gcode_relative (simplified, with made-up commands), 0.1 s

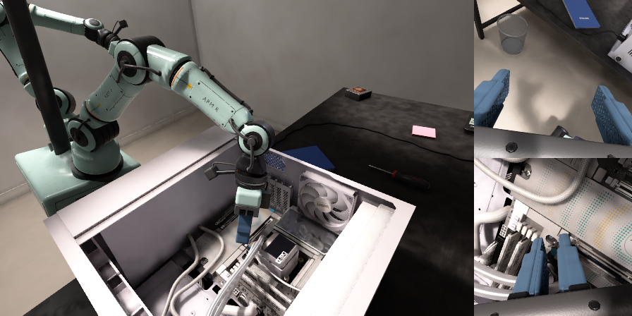R 2 -689 96, -36 -8 -93, 73 59 -33, 16. L 251 45 314, 35 -74 -57, -86 -50 12, 94. Camera -254 -956 570, 57 58 -58, 68 -73 -8

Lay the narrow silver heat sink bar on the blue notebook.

T1 G91 G1 X4.6 Y-0.4 Z0.0 A0.6 B0.7 C4.1 S16.1
